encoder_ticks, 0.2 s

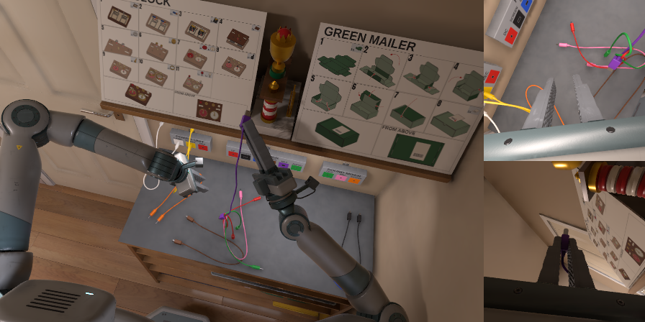R joints 49 62 -36 137 141 20 26, 552 -188 667, 55 60 59, 44 39 -81, 12. L joints 105 19 -113 113 72 -51 44, 593 -47 241, 32 -31 -89, -84 -53 -11, 30. Torso joints 765. Base. Camera 81 -250 1285, 52 8 -85, 21 -98 4
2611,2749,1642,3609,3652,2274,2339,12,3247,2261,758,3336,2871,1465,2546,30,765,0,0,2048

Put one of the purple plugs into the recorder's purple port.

2613,2750,1641,3609,3654,2274,2339,0,3180,2194,754,3253,2792,1493,2593,30,764,0,0,2048
